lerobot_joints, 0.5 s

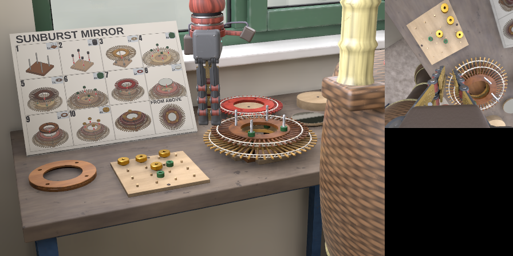R joints -38 12 45 102 -2 21 -28, 384 276 126, 1 -1 -100, 93 -36 1, 20. Torso joints 320. Camera -647 569 474, 92 -23 -33, -25 -97 -3
{"j1.pos": -38.5, "j2.pos": 11.9, "j3.pos": 45.3, "j4.pos": 101.8, "j5.pos": -2.4, "j6.pos": 20.8, "j7.pos": -28.4, "grip.pos": 15, "t1.pos": 320.2}

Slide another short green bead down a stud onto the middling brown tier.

{"j1.pos": -48.9, "j2.pos": 21.4, "j3.pos": 43.7, "j4.pos": 92.0, "j5.pos": -0.9, "j6.pos": 22.8, "j7.pos": -30.1, "grip.pos": 15, "t1.pos": 320.2}
